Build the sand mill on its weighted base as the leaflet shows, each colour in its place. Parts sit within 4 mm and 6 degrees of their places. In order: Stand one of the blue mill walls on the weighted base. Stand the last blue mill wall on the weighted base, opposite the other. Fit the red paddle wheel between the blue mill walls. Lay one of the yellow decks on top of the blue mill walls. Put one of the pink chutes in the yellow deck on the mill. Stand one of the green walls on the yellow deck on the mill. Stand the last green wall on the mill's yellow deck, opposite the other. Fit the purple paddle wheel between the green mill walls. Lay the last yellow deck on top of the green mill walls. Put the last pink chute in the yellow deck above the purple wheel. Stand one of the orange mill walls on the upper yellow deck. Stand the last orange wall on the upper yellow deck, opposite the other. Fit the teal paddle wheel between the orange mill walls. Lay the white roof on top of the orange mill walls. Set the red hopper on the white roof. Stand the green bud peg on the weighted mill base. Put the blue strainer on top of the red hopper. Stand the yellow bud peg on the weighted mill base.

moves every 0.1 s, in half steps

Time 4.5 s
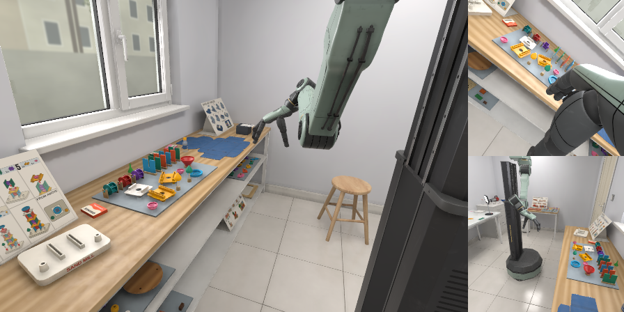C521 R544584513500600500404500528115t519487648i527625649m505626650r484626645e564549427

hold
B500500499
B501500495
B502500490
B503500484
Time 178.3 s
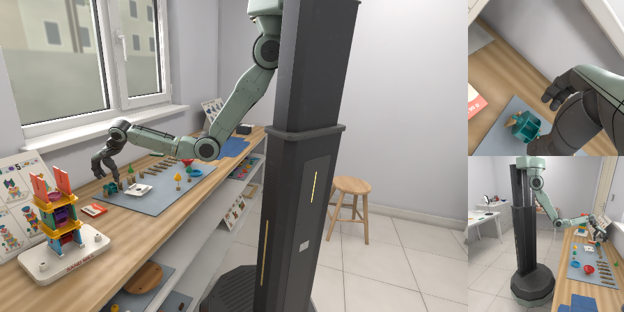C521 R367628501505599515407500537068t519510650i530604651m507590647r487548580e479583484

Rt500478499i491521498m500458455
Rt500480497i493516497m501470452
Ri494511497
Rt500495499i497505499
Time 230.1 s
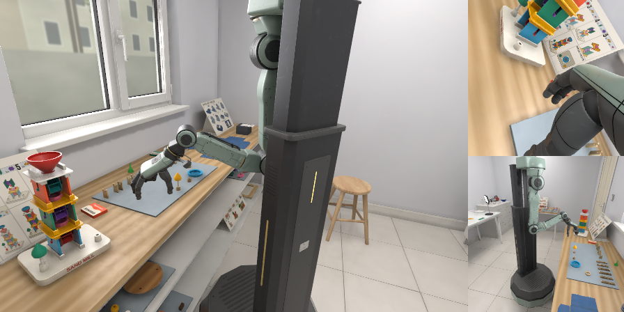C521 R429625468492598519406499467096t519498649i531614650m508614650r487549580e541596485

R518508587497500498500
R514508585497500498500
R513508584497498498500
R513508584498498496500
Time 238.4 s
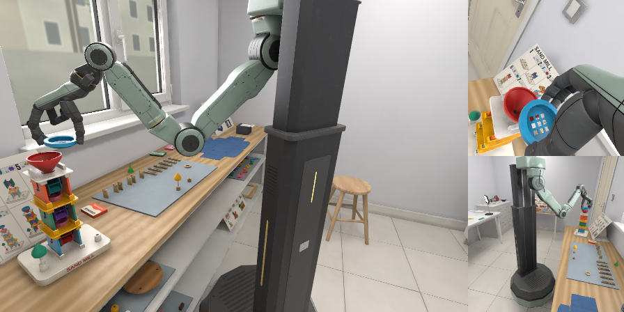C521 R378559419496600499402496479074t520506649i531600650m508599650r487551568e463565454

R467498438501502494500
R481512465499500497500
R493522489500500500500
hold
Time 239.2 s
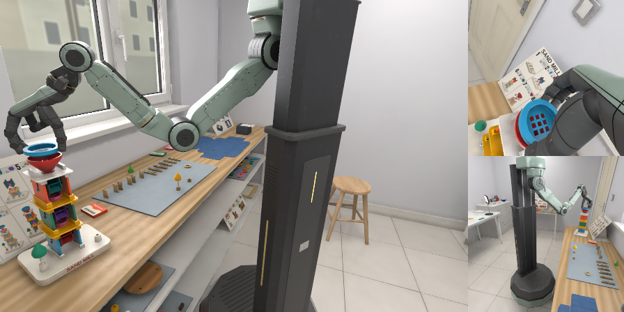C521 R374562410500600500402500480074t520506649i531600650m508599650r487551568e461561449

R501506503
R501508503498498499500
R499508502
R500510500
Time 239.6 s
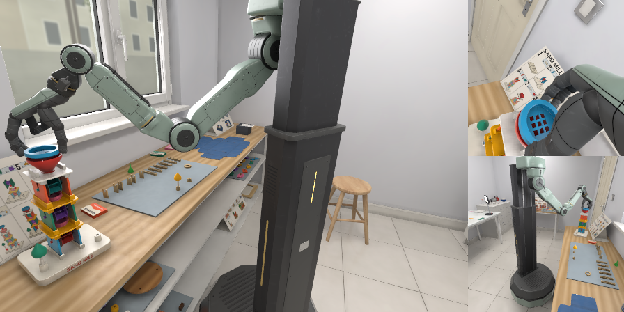C521 R374564410501600499402501478074t520506649i531600650m508599650r487551568e461562450

R500510500
R500510500
R499510502
hold
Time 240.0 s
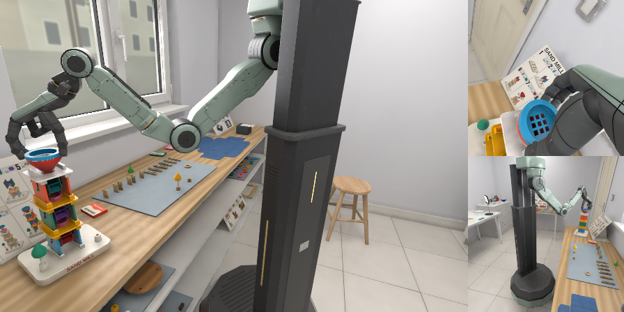C521 R374566410501600499402501478074t520506649i531600650m508599650r487551568e462563451

R502502501
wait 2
R500500500t500506500i499497500m500498500
R500498500t500502500i500499500m500499500
Rt500499500i500501500m500501500
hold
Rt500499500i500501500m500501500
R500496500t500499500i500501500m500501500
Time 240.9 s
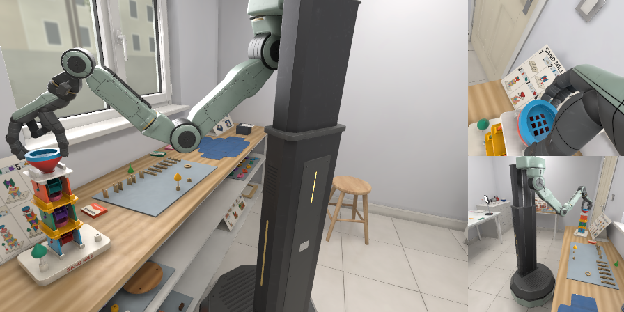C521 R374566410501600499402501478077t520504649i531601650m508600650r487551568e462563451

R500484500t500497500i500503500m500503500
R502470501t500495500i500507500m500507500r500499503
R505464508i500508500m500509500r500499506
R510466518499500502500m500507500r500499506
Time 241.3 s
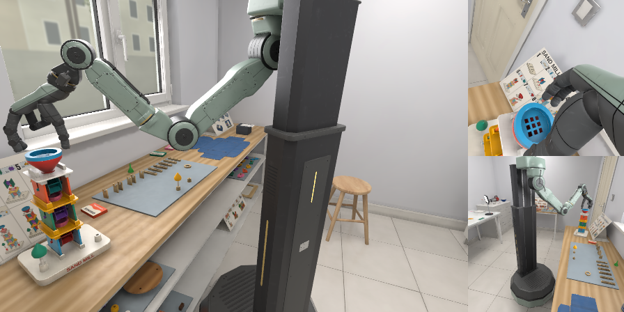C521 R374559411501600499402500478090t520499649i531608650m508608650r487550572e460560450

R525478540496500507500t500500499m500504500r500499506
R541490564493502512500t500502500r500498505
R551500582494502515500r500498504
R555506591493502516500t500502500r500499503
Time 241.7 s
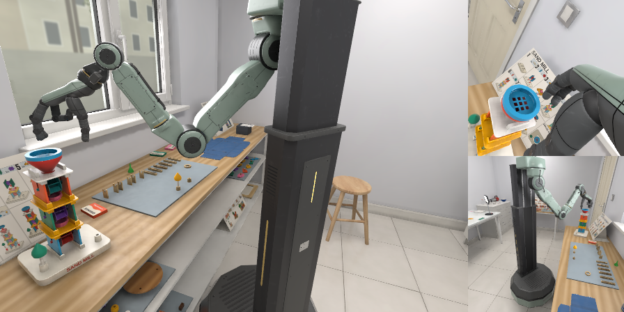C521 R383558426490599494403489479090t520501649i531610650m508610650r487548579e466569458

R557514592493504512500
R555518591494506506500
R553522590496506502500
R553524590496506500500
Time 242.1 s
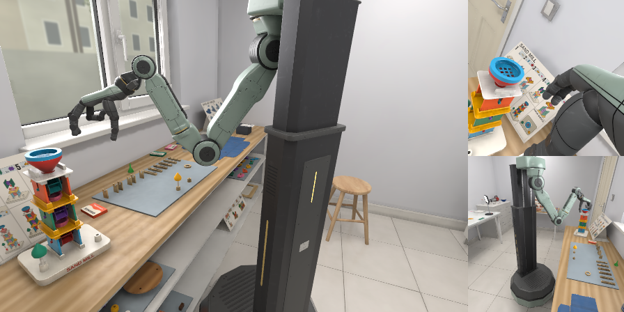C521 R395561446484598489403482484089t520502649i531610650m508610650r487548580e478581470

R553526590497508498500
R553530590497508498500
R553534587497506498500
R551534586497508498500
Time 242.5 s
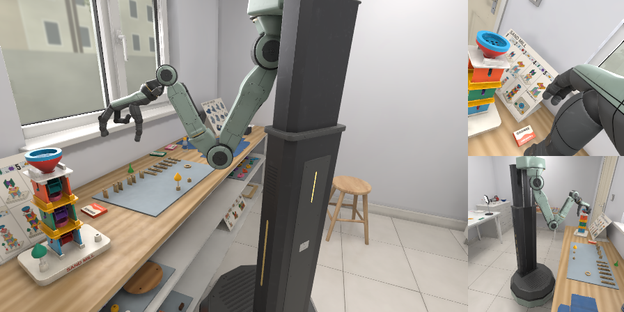C521 R407568465483598487402482490089t520502649i531610650m508610650r487548580e491589481

R551536586497508498500
R551540586498508496500
R549542585498508496500
R549544583498508496500
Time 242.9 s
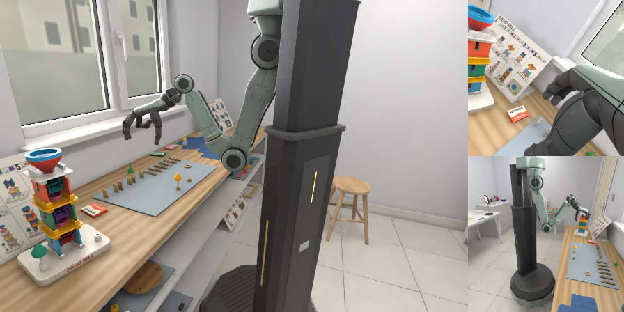C521 R418577484484598485402483497089t520502649i531610650m508610650r487548580e506594487

R547548582498508496500
R545550580499508495500
R544556578498506492500
R544560575498506492500
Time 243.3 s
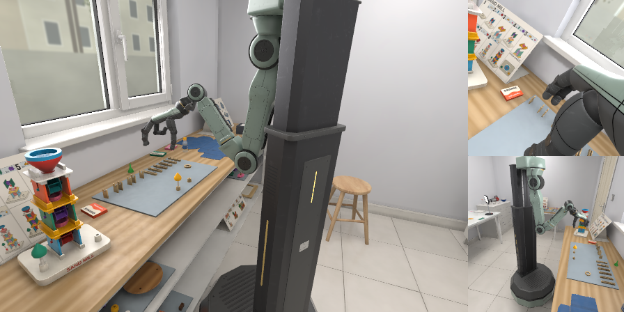C521 R428588501487598483401487502089t520502649i531610650m508610650r487548580e520596488

R541564571496506491500
R539568567497504489500
R533576562498502487500
R528584554496500488500
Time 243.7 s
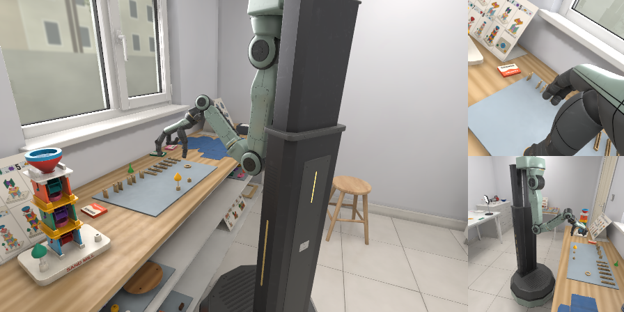C521 R437604516494598480400495504089t520502649i531610650m508610650r487548580e527597486

R520588540496500488500
R514586527498500492500
R507568511500500496500
R503546502501500498500
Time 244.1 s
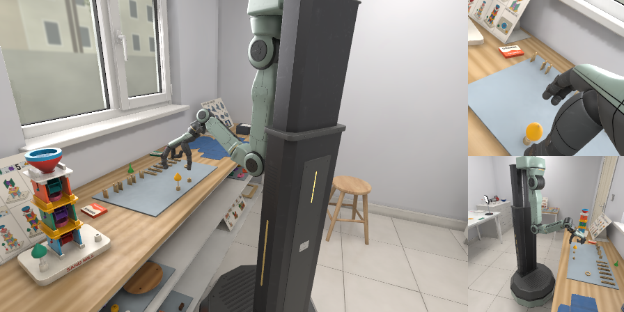C521 R439621520499597477400500504089t520502649i531610650m508610650r487548580e530597484

R500522500
hold
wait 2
R500502500t499503500i500498500m500497500
R500504500t499507500i500494500m500493500
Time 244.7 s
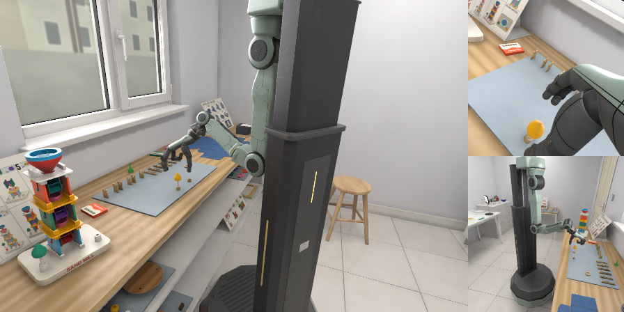C521 R439623520499597478400500504088t520502649i531609650m508610650r487548580e531597483

R500504500t500510500i500491500m500490500
R500504500t500511500i500489500m500489500
R500504500t500511500i500489500m500489500
R500504500t500510500i500490500m500495500
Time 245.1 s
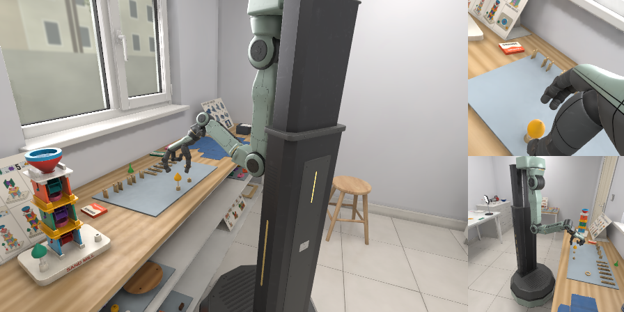C521 R439624520499597478400500504063t519515649i531597650m508597650r487548580e531597483

R500504500t500503500i500496500m500495500
R500504500t500502500i500497500m500496500
R500504500t500498500m500499500
R500506500t500504499i500496499m500499499r500500499
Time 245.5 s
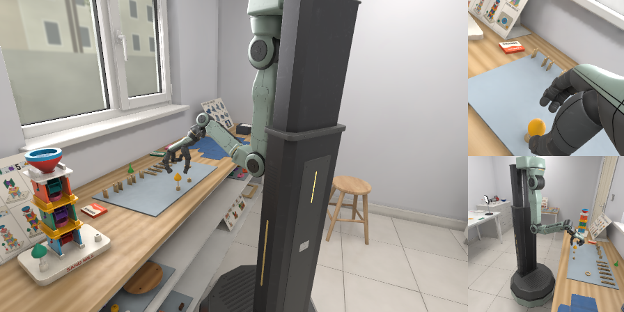C521 R439625520499597478400500504053t520519649i531591650m508592650r487548580e532597483

R500512500t500501500i500499500m500499500r500501500
R500520500m500499500r500501500
R500524500t500504500i500499500m500497500r500500499
R500524500t500501500i500501500m500499500r500499500
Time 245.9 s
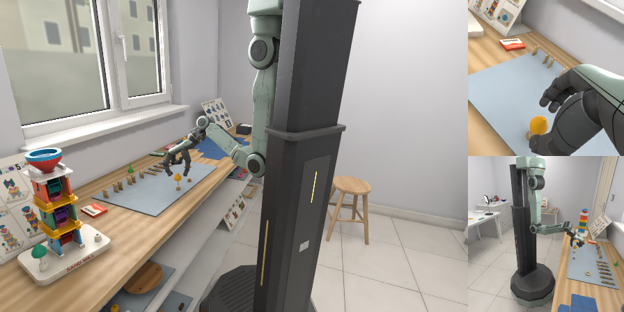C521 R439629520499597477400500504050t520521649i531590650m508591650r487549579e532597482

R500524500
R500522500i500501500m500501500r500500501
R500512500
hold
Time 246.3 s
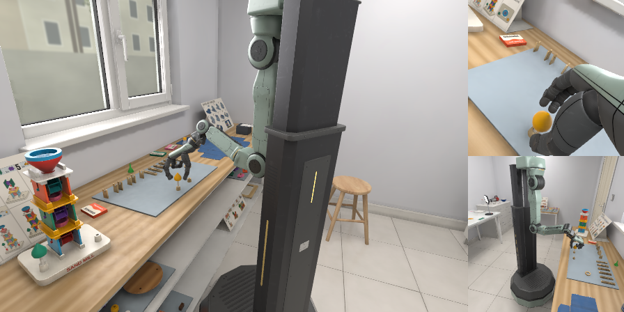C521 R439633520499597478400500504050t520521649i531591650m508590650r487548580e533597481

hold
Rt500502500i500498500m500499500
Rt500505500i500495500m500495500
hold
Rt500505500i500495500m500495500
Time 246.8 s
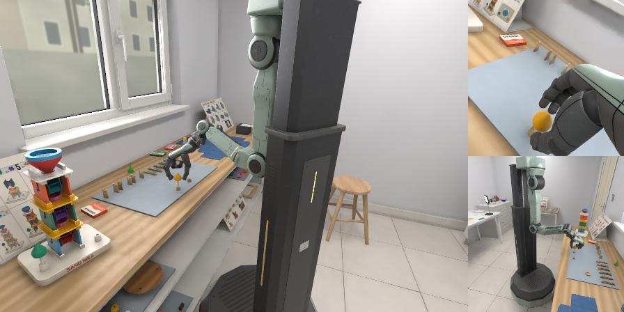C521 R439633520499597478400500504042t520525649i531586650m508587650r487548580e533597481

Rt500504500i500495500m500495500
Rt500504500i500495500
Rt500504500i500495500m500495500
Rt500504500i500495500m500495500
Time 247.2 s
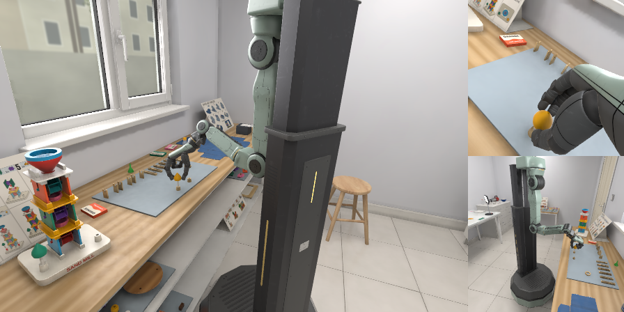C521 R439633520499597478400500504032t520530649i531581650m508581650r487548580e533597481

Rt500504500i500495500
Rt500501500i500499500m501500500
Rt500505499i499499499m500499499r500500499
Rt500506498i499498499r500500496
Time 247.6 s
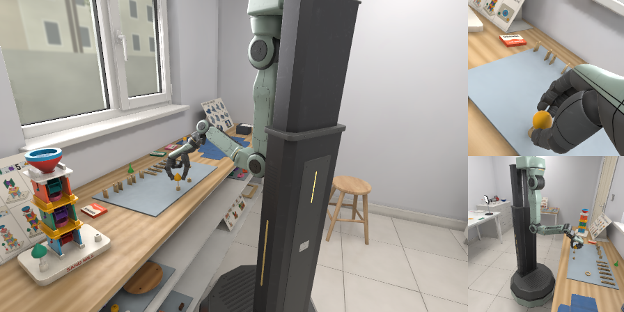C521 R439633520499597478400500504030t520530649i531579650m508580650r487548580e533597481

Rt500507498i499496499m500497499
R500488500t500506499r500500496
R500476500r500500497
R500468500r500500497
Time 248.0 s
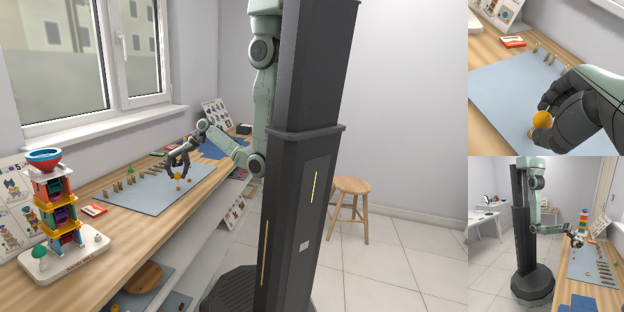C521 R440631520499597478400500504029t519531649i530579650m508579649r487549575e533597482

R498466499
R491466480t501506499r500501498
R481468458500502500500
R470474433500506500500
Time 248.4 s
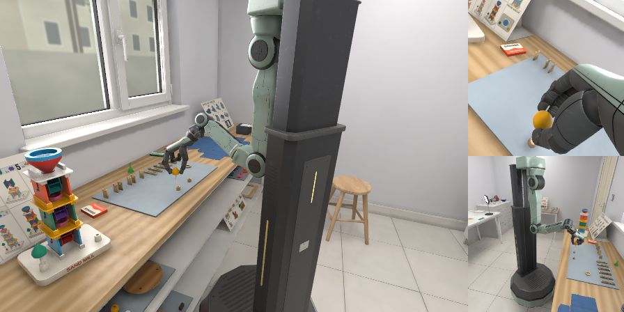C521 R437623516499598478400500505029t519531649i530579650m508579649r487549572e532597482

R462478415500510500500
R461484409500514500500
R463488413499514502500
R462492415497514501500
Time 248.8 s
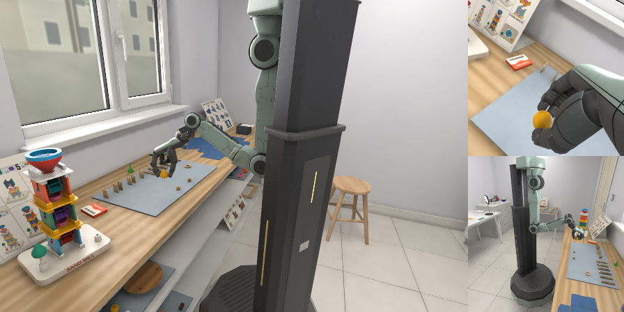C521 R429619497497598479401500514029t520531649i530579650m508579649r487549572e535597481

R462492415497514501500
R462494415499516502500
R462494415499516502500
R463494413499516502500
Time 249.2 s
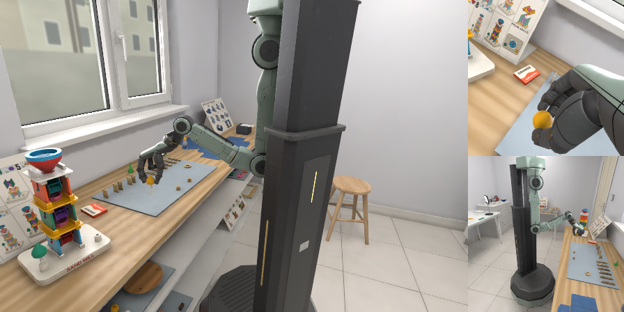C521 R420618478495598479403501526029t520531649i530579650m508579649r487549572e533597483

R462494412499518502500
R459496408499518502500
R457496404499518502500
R458496403497518501500
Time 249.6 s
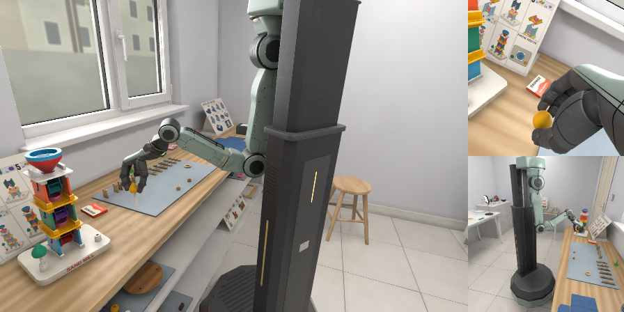C521 R411617458491598480408500540029t520531649i530579650m508579649r487549572e522597481

R458496403497516501500
R458498403500514500500
R458498403500514500500
R457500404498512499500
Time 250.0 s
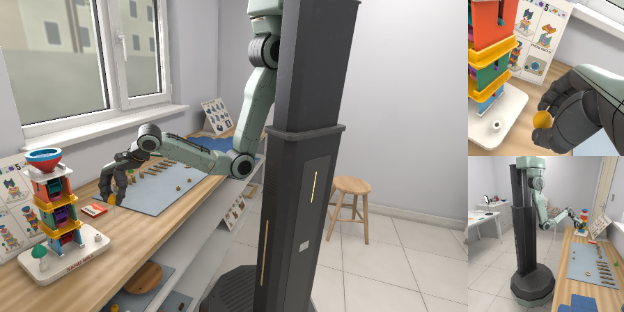C521 R402617436489598481414500551029t520531649i530579650m508579649r487549572e508594471

R463506417500508500500
R472512434499506502500
R484518460
R495520485
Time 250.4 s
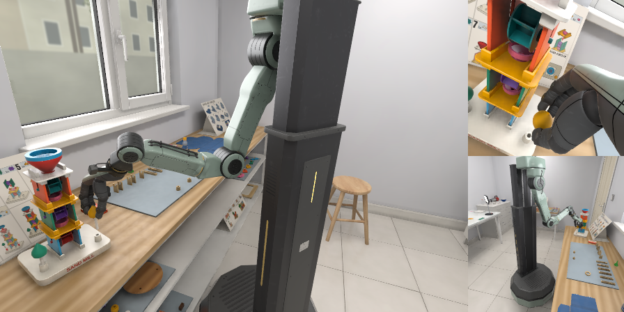C521 R395619421488598482417500555029t520531649i530579650m508579649r487549572e499590463

R500514500
hold
hold
R500500500
